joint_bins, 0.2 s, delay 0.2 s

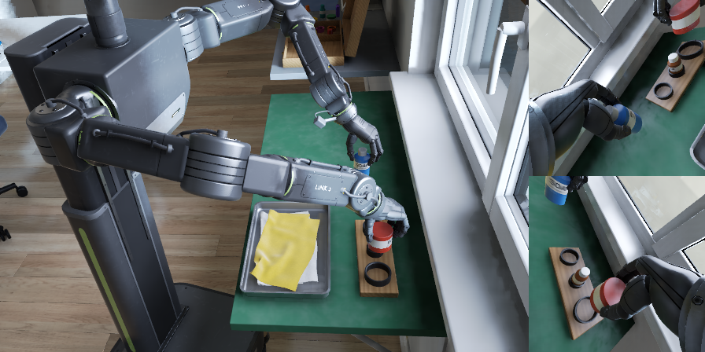R joints 93 9 -128 70 100 -20 11, 598 35 150, 0 0 -100, 64 77 0, 43, tips 12 6 105, 17 62 105, 3 62 105, -10 56 102, -23 57 92. L joints 95 64 -123 114 39 -43 72, 506 270 163, 0 0 -100, -100 10 0, 33, tips 12 -14 105, 18 -60 106, 4 -61 105, -10 -54 102, -23 -56 92. Torso joints 742. Base. Camera 693 -741 901, -33 72 -61, 93 36 -9

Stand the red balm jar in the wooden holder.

120 131 138 132 77 108 188 91 128 128 128 128 128 128 128 128 128 128 128 128 128 128 128 130 128 127 129 130 127 127 60 128 128 128 128 128 128 128 128 128 128 128 128 128 128 128 126 128 128 128
